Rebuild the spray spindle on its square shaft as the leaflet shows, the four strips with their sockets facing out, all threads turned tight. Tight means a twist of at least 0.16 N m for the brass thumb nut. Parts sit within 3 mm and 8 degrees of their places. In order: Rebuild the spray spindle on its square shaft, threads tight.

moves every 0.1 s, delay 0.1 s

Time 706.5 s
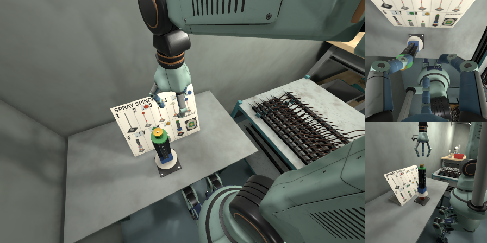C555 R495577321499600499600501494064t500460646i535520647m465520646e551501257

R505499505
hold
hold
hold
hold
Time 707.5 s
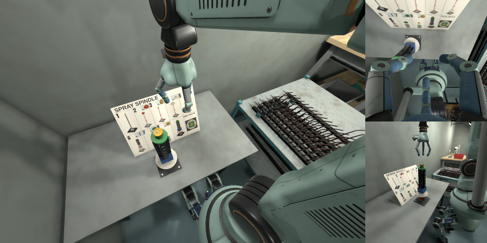C555 R498576324500600500600500494064t500460646i535520647m465520646e551501257

done
